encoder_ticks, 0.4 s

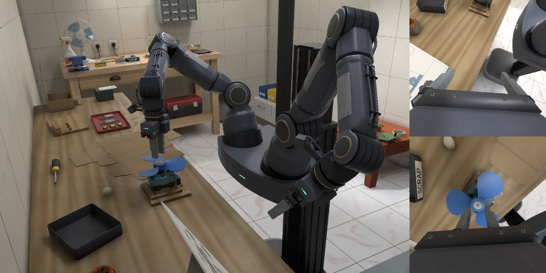R joints 11 46 54 100 -54 75 -70, 436 -53 154, 1 0 -100, -73 -69 -1, 33. L joints 90 10 30 104 16 78 -137, 262 426 178, 22 -61 -76, -94 -34 0, 110. Torso joints 500. Base. Camera 706 988 640, -36 -85 -38, -91 41 -5
2169,2570,2659,3180,1433,2902,1255,33,3069,2159,2384,3229,2228,2931,486,110,500,0,0,2048

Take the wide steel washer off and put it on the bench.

2170,2575,2655,3182,1430,2897,1255,33,3069,2159,2384,3229,2228,2931,486,110,500,0,0,2048
